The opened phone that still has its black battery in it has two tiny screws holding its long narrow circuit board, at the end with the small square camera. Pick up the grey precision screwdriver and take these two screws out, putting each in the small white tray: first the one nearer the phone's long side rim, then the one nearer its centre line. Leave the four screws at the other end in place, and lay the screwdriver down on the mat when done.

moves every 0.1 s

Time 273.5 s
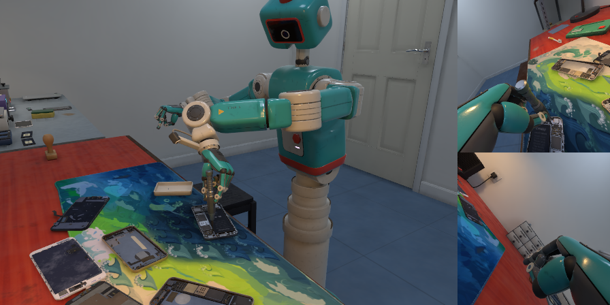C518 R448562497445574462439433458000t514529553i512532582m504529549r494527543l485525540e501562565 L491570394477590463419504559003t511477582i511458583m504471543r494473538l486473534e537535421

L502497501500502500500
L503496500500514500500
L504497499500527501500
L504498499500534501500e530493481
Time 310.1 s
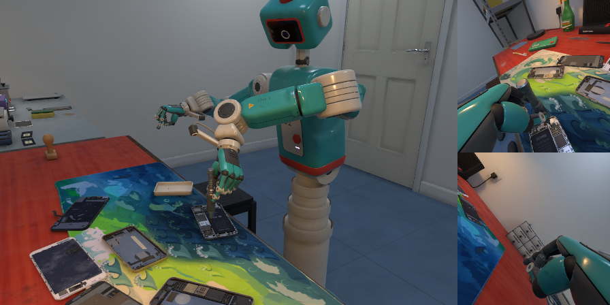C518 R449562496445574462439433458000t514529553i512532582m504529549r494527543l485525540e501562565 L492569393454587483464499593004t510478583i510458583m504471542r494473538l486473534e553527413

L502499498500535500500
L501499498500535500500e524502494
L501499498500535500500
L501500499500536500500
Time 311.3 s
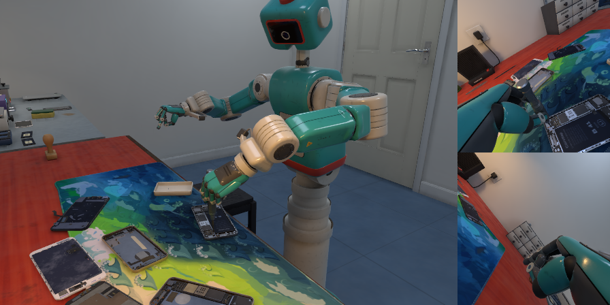C518 R449562496445574462439433458000t514529553i512532582m504529549r494527543l485525540e501562565 L492570392482587545592500538004t509478583i510458583m504471542r494473538l486473534e561536409

L501500502500522501500
L501499502500508501500
hold
L502499502499500500500
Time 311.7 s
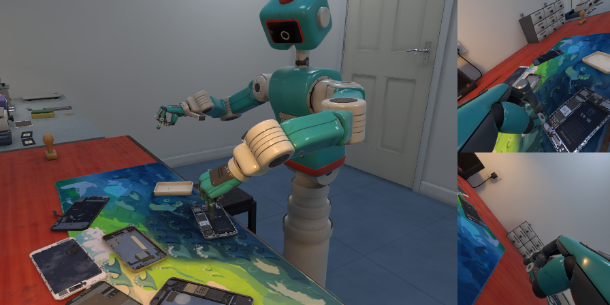C518 R449562496445574462439433458000t514529553i512532582m504529549r494527543l485525540e501562565 L492570392490587548598501519004t509478583i510458583m504471542r494473538l486473534e555538411

hold
hold
hold
L501499503501500500500
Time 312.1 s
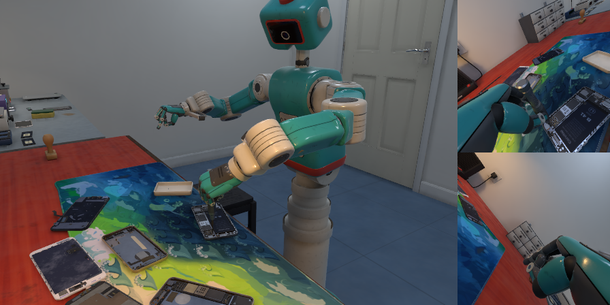C518 R449562496445574462439433458000t514529553i512532582m504529549r494527543l485525540e501562565 L492570393490587548598501519004t509478583i510458583m504471542r494473538l486473534e555538411

hold
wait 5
L502499501
hold
hold
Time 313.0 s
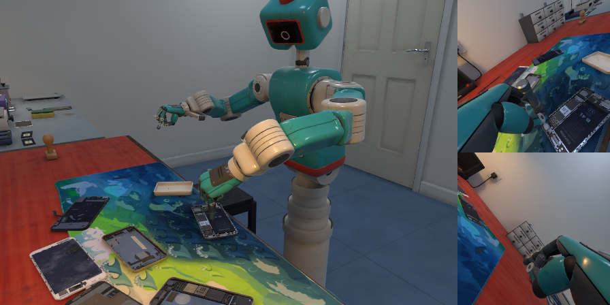C518 R449562496445574462439433458000t514529553i512532582m504529549r494527543l485525540e501562565 L492570393490587549598501519004t509478583i510458583m504471542r494473538l486473534e555538411

L502501502
L502502502
hold
hold
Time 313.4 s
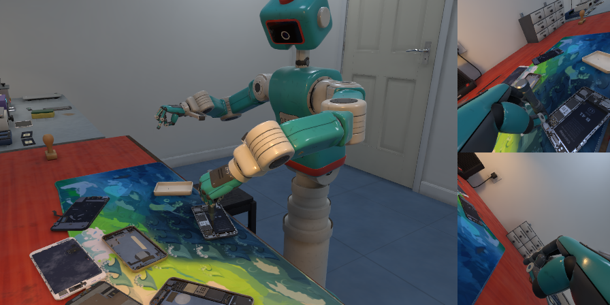C518 R449562496445574462439433458000t514529553i512532582m504529549r494527543l485525540e501562565 L492570393490587549598501519004t509478582i510458583m504471542r494473538l486473534e555539411

hold
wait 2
L502500502499492500500
L502500502499485500500
L503500502500481500500e519492495
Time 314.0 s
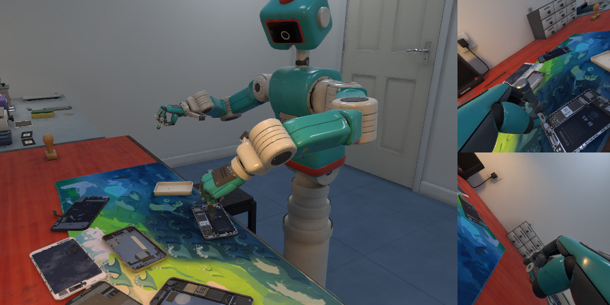C518 R449562496445574462439433458000t514529553i512532582m504529549r494527543l485525540e501562565 L492570393484587546594501533004t510478582i510458583m504471542r494473538l486473534e559538410

L502500501500481500500
L502500502500481500500
L502500502500481501500
L502499502500481501500
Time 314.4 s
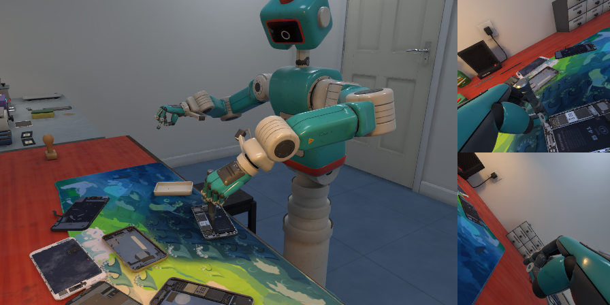C518 R449562496445574462439433458000t514529553i512532582m504529549r494527543l485525540e501562565 L492570393471587540582501558004t510478582i510458583m504471542r494473538l486473534e566534409

L502499502500482500500
L502500502500482500500
L502500502500481500500
L502500502500481500500
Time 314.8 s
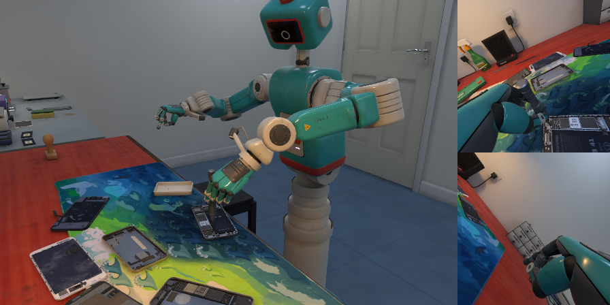C518 R449562496445574462439433458000t514529553i512532582m504529549r494527543l485525540e501562565 L492570393462587530564501577004t510478582i510458583m504471542r494473538l486473534e569530409

L501500502500481500500
L501500502500481500500
L501500502500481500500
L501499502499481501500
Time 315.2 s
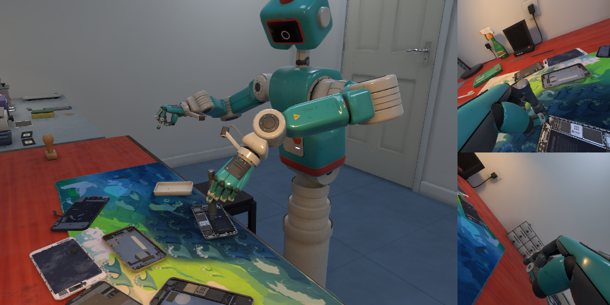C518 R449562496445574462439433458000t514529553i512532582m504529549r494527543l485525540e501562565 L492570393455587519541501591004t510478582i510458583m504471542r494473538l486473534e568528409

L501499502499481501500
L501500502500481500500
L500499502500481500500
L500499502500481501500
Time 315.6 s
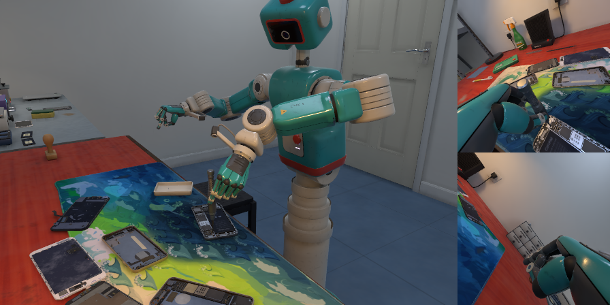C518 R449562496445574462439433458000t514529553i512532582m504529549r494527543l485525540e501562565 L492570394452587505514502599004t509478582i510458583m504471542r494473538l486473534e565528410

L501499502500481501500
L501500502500481500500t502489497
L501500502500482500500
L501499501500482500500
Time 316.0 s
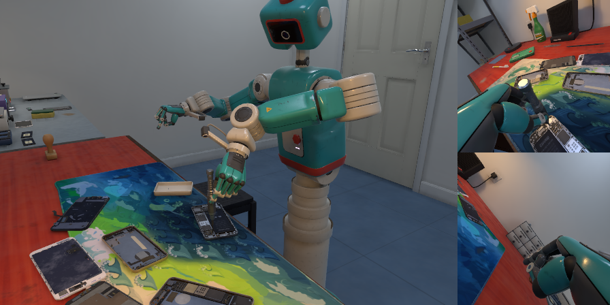C518 R449562496445574462439433458000t514529553i512532582m504529549r494527543l485525540e501562565 L492570394452587492487502599004t510478583i510458583m504471542r494473538l486473534e559528411

L501499501500481500500
L500500502500481500500e479496508
L500500502500482500500
L501499501500482500500
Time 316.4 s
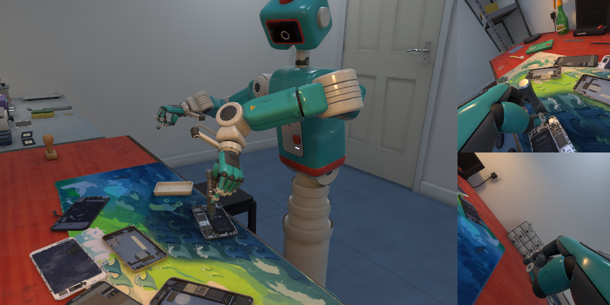C518 R449562496445574462439433458000t514529553i512532582m504529549r494527543l485525540e501562565 L492570394456587479461502592004t510478583i510458583m504471542r494473538l486473534e552526413

L501499501500481500500
L500499501500481500500
L500500501500481500500
L501500501500482501500
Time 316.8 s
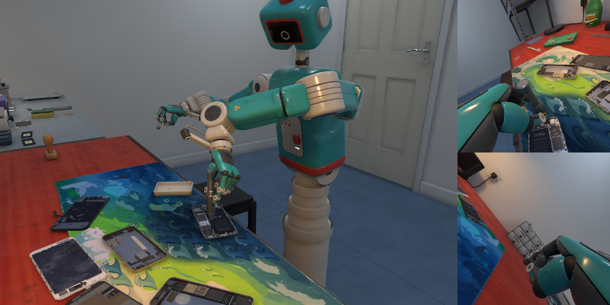C518 R448562496445574462439433458000t514529553i512532582m504529549r494527543l485525540e501562565 L491570394463587468437502577004t510478583i510458583m504471542r494473538l486473534e545528417

L501499501500482500500
L501499501500481500500
L501499501500482500500
L501499501499489500500
